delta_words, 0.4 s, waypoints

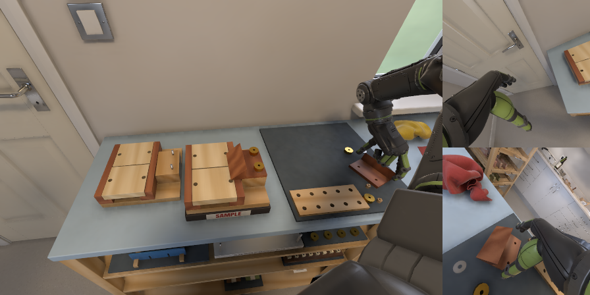R 481 459 417, 0 100 -3, 47 -3 -88, 96, tips 15 -12 123, 24 106 124, 6 106 125, -10 40 66, -22 39 59. L -501 200 178, 1 100 0, 45 0 -89, 96, tips 15 12 123, 21 -106 124, 4 -106 125, -13 -107 122, -28 -104 102. Base. Camera 517, 0 69 73, 100 0 0

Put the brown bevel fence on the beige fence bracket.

R down 36 tipaway 0t501500500i500500500r500500500l500500500 L right 0 tipaway 0t500499500 B500500500
